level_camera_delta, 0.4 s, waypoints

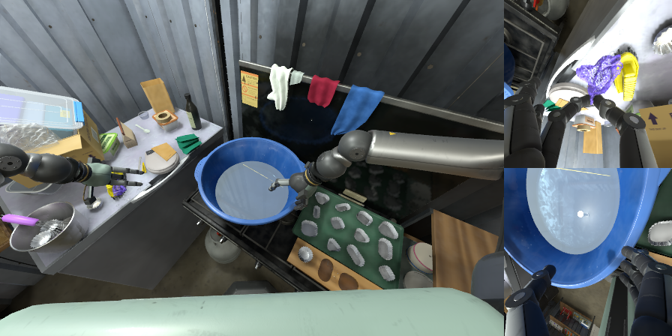R 129 563 331, -38 92 12, 87 40 -29, 100, tips 0 -60 145, 23 58 147, 0 58 146, -23 58 147. L -519 533 390, -1 87 50, -100 -1 -1, 0, tips 0 16 145, 23 -77 145, 0 0 147, -23 -77 145. Base. Head -2 50. Camera 1517, 0 77 64, 100 0 0

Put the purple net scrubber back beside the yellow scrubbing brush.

R500500500500500500499t500500500i500500500m500500500r500500500 L499530546500500500500t500483492i500500500m500525484r500501500 B500500500
